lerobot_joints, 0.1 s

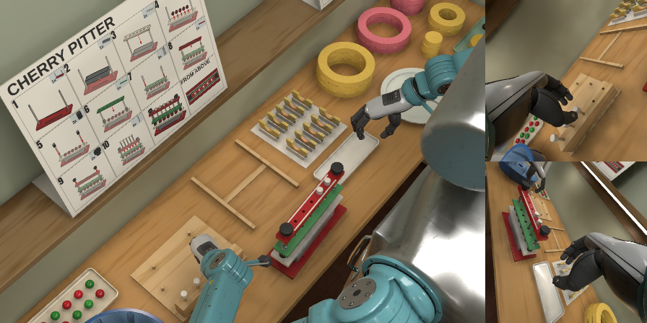R joints 3 83 -42 122 52 -21 11, 323 -308 202, 6 5 -100, 78 62 7, 37, tips 15 21 124, 24 73 125, 7 73 125. L joints 42 45 -85 102 7 -47 70, 421 165 111, 7 -2 -100, -96 28 -7, 24, tips 15 -27 124, 24 -67 125, 6 -66 125. Torso joints 548. Base. Camera -44 588 1383, 38 -44 -82, -76 -65 0
{"right_j1.pos": 3.0, "right_j2.pos": 82.9, "right_j3.pos": -42.2, "right_j4.pos": 122.2, "right_j5.pos": 51.7, "right_j6.pos": -20.9, "right_j7.pos": 11.3, "right_grip.pos": 39, "right_thumb_x.pos": 15.2, "right_thumb_y.pos": 20.6, "right_thumb_z.pos": 123.9, "right_index_x.pos": 23.6, "right_index_y.pos": 72.7, "right_index_z.pos": 125.3, "right_middle_x.pos": 6.6, "right_middle_y.pos": 73.2, "right_middle_z.pos": 124.8, "left_j1.pos": 41.6, "left_j2.pos": 44.6, "left_j3.pos": -84.9, "left_j4.pos": 102.0, "left_j5.pos": 6.8, "left_j6.pos": -47.2, "left_j7.pos": 70.4, "left_grip.pos": 25, "left_thumb_x.pos": 14.8, "left_thumb_y.pos": -27.4, "left_thumb_z.pos": 124.2, "left_index_x.pos": 24.1, "left_index_y.pos": -66.8, "left_index_z.pos": 125.4, "left_middle_x.pos": 6.3, "left_middle_y.pos": -66.3, "left_middle_z.pos": 125.4, "t1.pos": 547.8, "forward.pos": 0.0, "left.pos": 0.0, "turn_left.pos": 0.0}

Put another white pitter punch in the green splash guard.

{"right_j1.pos": 3.0, "right_j2.pos": 83.0, "right_j3.pos": -42.1, "right_j4.pos": 122.3, "right_j5.pos": 51.6, "right_j6.pos": -20.8, "right_j7.pos": 11.4, "right_grip.pos": 38, "right_thumb_x.pos": 15.4, "right_thumb_y.pos": 20.6, "right_thumb_z.pos": 123.9, "right_index_x.pos": 24.0, "right_index_y.pos": 72.7, "right_index_z.pos": 125.3, "right_middle_x.pos": 6.5, "right_middle_y.pos": 72.8, "right_middle_z.pos": 124.7, "left_j1.pos": 40.7, "left_j2.pos": 43.2, "left_j3.pos": -85.5, "left_j4.pos": 99.0, "left_j5.pos": 5.1, "left_j6.pos": -45.3, "left_j7.pos": 71.6, "left_grip.pos": 25, "left_thumb_x.pos": 14.8, "left_thumb_y.pos": -27.5, "left_thumb_z.pos": 124.2, "left_index_x.pos": 24.1, "left_index_y.pos": -67.1, "left_index_z.pos": 125.6, "left_middle_x.pos": 6.3, "left_middle_y.pos": -66.6, "left_middle_z.pos": 125.3, "t1.pos": 547.5, "forward.pos": 0.0, "left.pos": 0.0, "turn_left.pos": 0.0}
